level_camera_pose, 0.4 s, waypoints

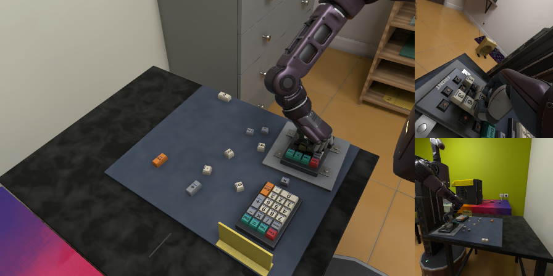R 224 607 526, 0 100 -1, 83 0 -55, 7, tips 14 24 91, 15 49 92, 6 37 58, -8 35 52, -18 34 47. Base. Camera 665, -5 72 69, 100 6 0
R556652382500600499583500445007t500500500i500500500m500500500r500500500l500500500 B500500500

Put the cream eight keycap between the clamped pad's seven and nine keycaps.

R556652381500600499583500445009t500498500i500502500m500500499r500500499
